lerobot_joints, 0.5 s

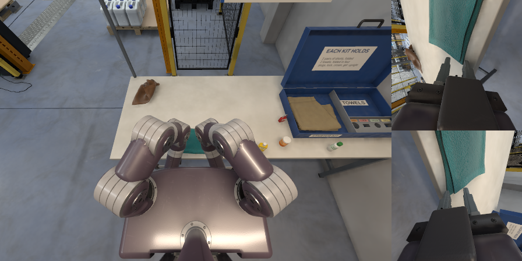R joints -33 80 49 88 24 -80 -71, 330 -122 832, 73 0 -68, 68 0 73, 32. L joints -29 74 60 79 22 -77 -75, 338 127 831, 74 0 -68, -68 0 -74, 32. Torso joints 897. Base. Head 0 62. Camera 7 0 1754, 47 0 -88, 0 -100 0
{"right_j1.pos": -32.5, "right_j2.pos": 79.6, "right_j3.pos": 49.0, "right_j4.pos": 87.9, "right_j5.pos": 23.8, "right_j6.pos": -79.5, "right_j7.pos": -71.1, "right_grip.pos": 34, "left_j1.pos": -28.9, "left_j2.pos": 73.8, "left_j3.pos": 59.8, "left_j4.pos": 78.6, "left_j5.pos": 21.6, "left_j6.pos": -76.8, "left_j7.pos": -74.5, "left_grip.pos": 34, "t1.pos": 897.3, "forward.pos": 0.0, "left.pos": 0.0, "turn_left.pos": 0.0, "pan.pos": -0.1, "tilt.pos": 62.1}

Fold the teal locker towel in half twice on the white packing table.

{"right_j1.pos": -30.3, "right_j2.pos": 76.6, "right_j3.pos": 48.7, "right_j4.pos": 90.7, "right_j5.pos": 21.4, "right_j6.pos": -77.1, "right_j7.pos": -72.4, "right_grip.pos": 43, "left_j1.pos": -26.9, "left_j2.pos": 70.4, "left_j3.pos": 59.5, "left_j4.pos": 81.6, "left_j5.pos": 19.5, "left_j6.pos": -74.0, "left_j7.pos": -75.6, "left_grip.pos": 44, "t1.pos": 897.4, "forward.pos": 0.0, "left.pos": 0.0, "turn_left.pos": 0.0, "pan.pos": -0.1, "tilt.pos": 62.1}
